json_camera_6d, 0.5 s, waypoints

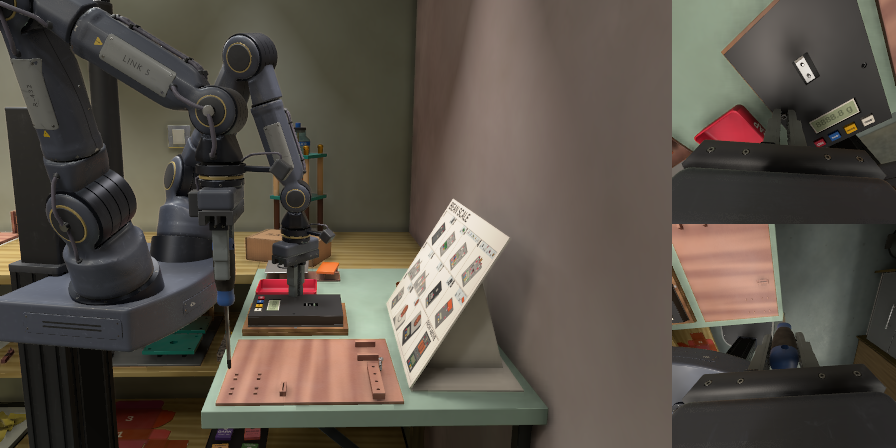R -163 63 791, 0 98 19, 3 19 -98, 33. L -94 155 1257, -2 98 22, -62 16 -77, 9. Base. Camera 443, 1 -98 -19
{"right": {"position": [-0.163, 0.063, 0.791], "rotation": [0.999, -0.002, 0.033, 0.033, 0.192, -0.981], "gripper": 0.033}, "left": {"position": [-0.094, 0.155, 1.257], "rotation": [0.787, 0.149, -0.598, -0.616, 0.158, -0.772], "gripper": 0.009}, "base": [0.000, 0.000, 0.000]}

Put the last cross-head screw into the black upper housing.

{"right": {"position": [-0.162, 0.063, 0.791], "rotation": [0.999, -0.002, 0.033, 0.033, 0.191, -0.981], "gripper": 0.000}, "left": {"position": [-0.093, 0.142, 1.254], "rotation": [0.787, 0.148, -0.599, -0.616, 0.158, -0.771], "gripper": 0.014}, "base": [0.000, 0.000, 0.000]}
